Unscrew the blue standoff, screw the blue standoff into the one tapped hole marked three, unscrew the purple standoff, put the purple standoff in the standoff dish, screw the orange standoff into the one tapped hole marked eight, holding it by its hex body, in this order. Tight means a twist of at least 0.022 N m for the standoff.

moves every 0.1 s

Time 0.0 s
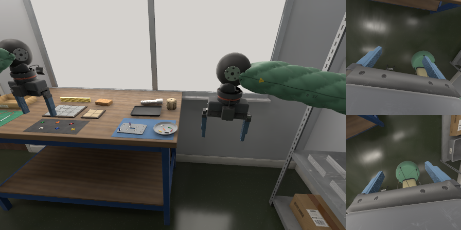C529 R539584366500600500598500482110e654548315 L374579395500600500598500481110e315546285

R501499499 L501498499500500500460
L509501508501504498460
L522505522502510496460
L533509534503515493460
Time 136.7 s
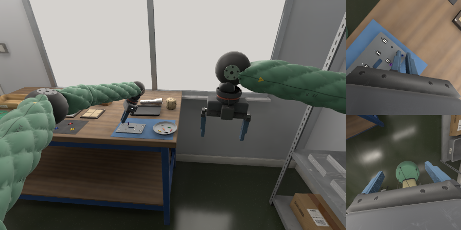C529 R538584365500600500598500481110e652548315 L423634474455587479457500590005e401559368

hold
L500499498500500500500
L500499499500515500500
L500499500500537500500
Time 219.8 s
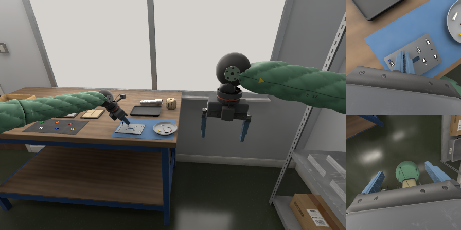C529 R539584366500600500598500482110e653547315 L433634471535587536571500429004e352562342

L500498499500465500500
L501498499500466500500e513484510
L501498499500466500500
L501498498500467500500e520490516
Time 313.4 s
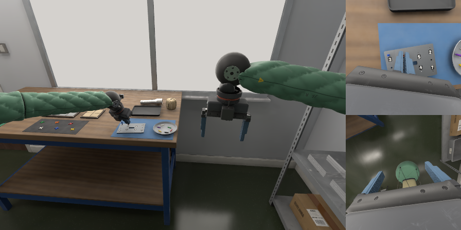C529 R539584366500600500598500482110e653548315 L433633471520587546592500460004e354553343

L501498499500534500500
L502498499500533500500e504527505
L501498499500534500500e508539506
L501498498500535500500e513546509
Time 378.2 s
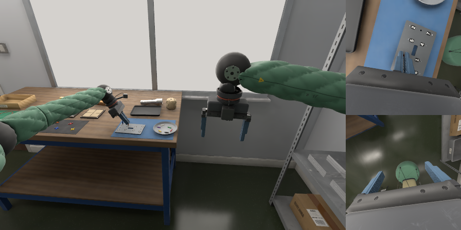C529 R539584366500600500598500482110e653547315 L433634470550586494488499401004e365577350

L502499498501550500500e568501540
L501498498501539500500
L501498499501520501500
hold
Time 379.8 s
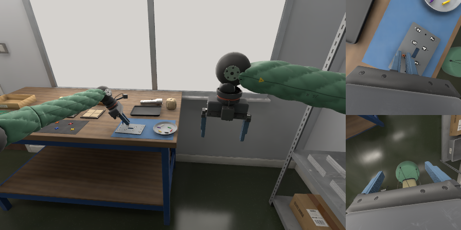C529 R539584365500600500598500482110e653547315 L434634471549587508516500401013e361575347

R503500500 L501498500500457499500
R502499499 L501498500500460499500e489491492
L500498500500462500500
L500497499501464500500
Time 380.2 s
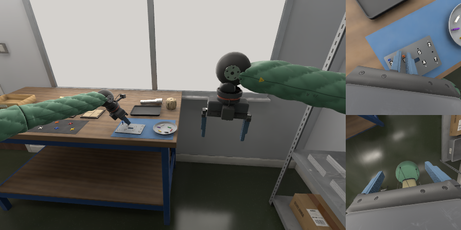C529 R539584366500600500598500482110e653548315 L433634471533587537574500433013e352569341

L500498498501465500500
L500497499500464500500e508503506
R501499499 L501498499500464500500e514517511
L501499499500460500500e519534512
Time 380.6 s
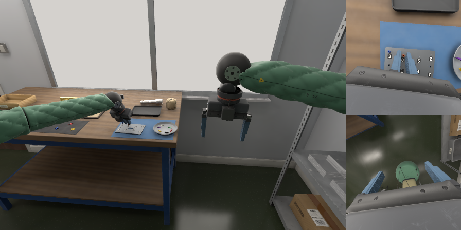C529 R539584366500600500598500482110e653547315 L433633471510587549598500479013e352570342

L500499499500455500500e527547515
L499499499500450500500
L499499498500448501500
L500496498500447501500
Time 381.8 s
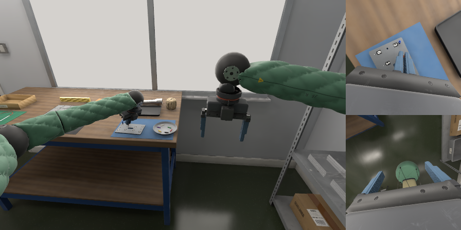C529 R538584365500600500598500481110e652547315 L432634471465586536571500570004e370582353

L501498499499554500500
L501498499499552499500e472494481
R502499499 L501498499500549499500
L501498499500545500500e485497488
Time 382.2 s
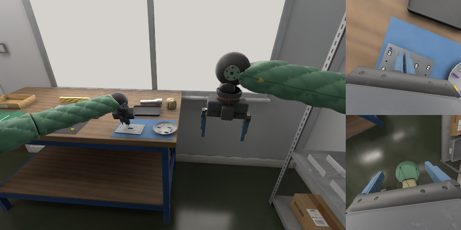C529 R539584366500600500598500482110e653548315 L433634471503587550600500494004e356579343

L502498499500543500500
L502498499500541500500
L501498499500539500500
L501498499501539500500
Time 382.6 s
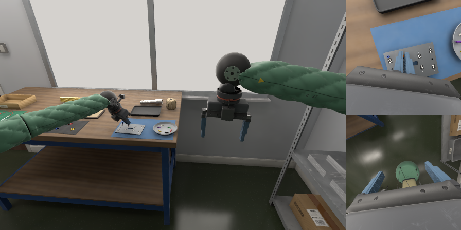C529 R539584366500600500598500482110e653548315 L433634471530587540580500440004e352580340

L501499499501540500500e515508512
L500499499500540500500
L500499499500540500500
L501499498500542500500
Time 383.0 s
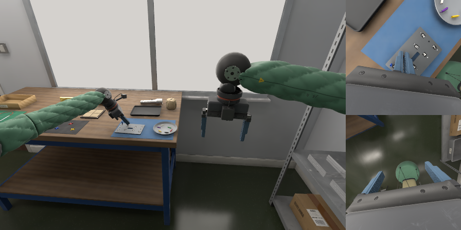C529 R539584366500600500598500482110e653548315 L433634471547587516532499405004e357582343

L501500498501544500500
L501500498501547500500
L501499498501544500500
L502499498500527500500
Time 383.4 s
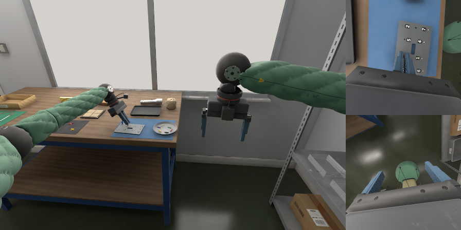C529 R539584366500600500598500482110e653548315 L433634470548586486471500404004e372584354

R500499499
L500499498
R500498498
L501499498501501500514
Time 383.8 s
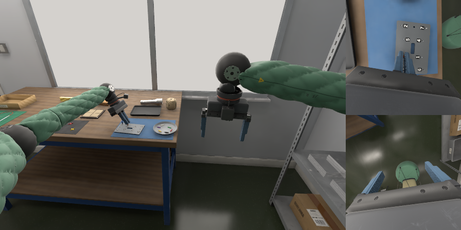C529 R539584365500600500598500481110e653548315 L433634470548586484468500405004e375583355

hold
R501499499 L502499499
hold
L501496499
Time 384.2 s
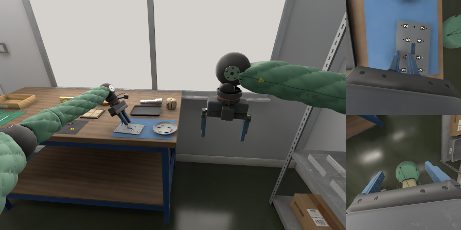C529 R539584365500600500598500482110e653548315 L433634470548586484467500405018e375583355

L500491498
L500483498
L501474498
L501467496e508487507
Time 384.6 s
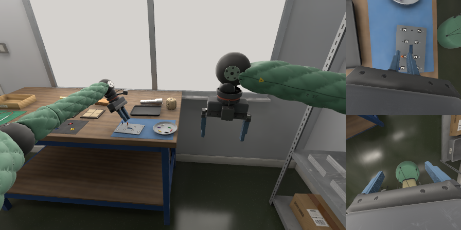C529 R539584365500600500598500482110e653548315 L433627470548586484467501406018e374581355

L500461491
L498456486
L497457482
L497463482
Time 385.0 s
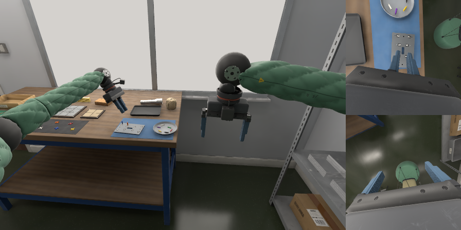C529 R539584365500600500598500482110e653548315 L432610464548587484467501405018e368575352

L499479489
L500491496499500500500
hold
L501498499
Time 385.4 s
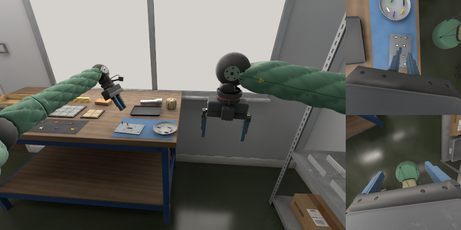C529 R539585366500600500598500482110e653548315 L432607463548586484467500405018e366574351

L501498498
hold
hold
hold
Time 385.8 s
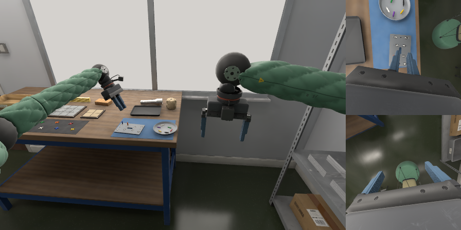C529 R539584365500600500598500482110e653548315 L432607463548586484467500405018e366574351

hold
hold
hold
hold
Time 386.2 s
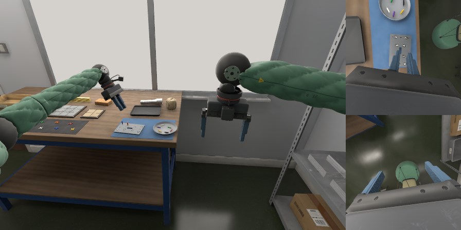C529 R539584365500600500598500482110e653548315 L432607463548586484467500405018e366574351

hold
hold
hold
hold
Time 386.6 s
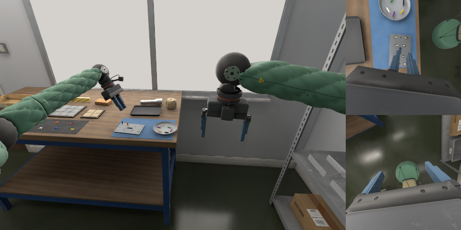C529 R539584365500600500598500482110e653548315 L432607463548586484467500405018e366574351

done
